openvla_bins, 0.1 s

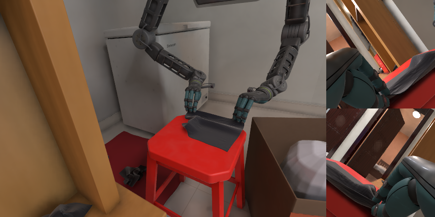R 132 4 745, -16 96 -24, -29 -28 -92, 0, tips 15 37 125, 21 51 126, 4 50 125, -12 47 122. L 282 36 650, -49 87 -1, 67 38 64, 0, tips 15 -38 125, 22 -51 126, 4 -49 125, -13 -47 122. Base. Camera 819, -9 -90 -42

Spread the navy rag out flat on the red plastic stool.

121 120 115 128 128 128 0 128 129 128 128 128 128 128 127 128 128 128 128 120 119 116 128 128 128 0 128 128 128 128 128 128 128 128 128 128 128 128 128 128 128
